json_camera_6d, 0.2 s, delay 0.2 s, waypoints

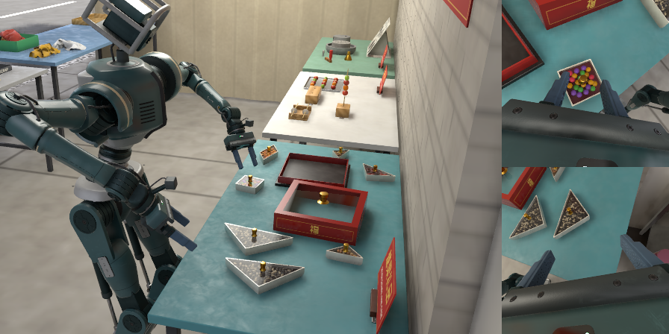R -158 164 1331, 67 59 45, 25 39 -88, 110. L -12 -10 2018, 31 92 -23, -87 18 -47, 52. Base. Camera 903, 3 -91 -41
{"right": {"position": [-0.158, 0.164, 1.331], "rotation": [0.698, -0.707, -0.115, 0.254, 0.394, -0.883], "gripper": 0.110}, "left": {"position": [-0.012, -0.010, 2.018], "rotation": [0.390, -0.348, -0.853, -0.866, 0.177, -0.468], "gripper": 0.052}, "base": [0.000, 0.000, 0.000]}

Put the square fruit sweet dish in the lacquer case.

{"right": {"position": [-0.158, 0.164, 1.331], "rotation": [0.699, -0.706, -0.113, 0.255, 0.393, -0.883], "gripper": 0.110}, "left": {"position": [-0.008, 0.003, 2.019], "rotation": [0.392, -0.347, -0.852, -0.866, 0.174, -0.469], "gripper": 0.052}, "base": [-0.001, 0.000, 0.000]}
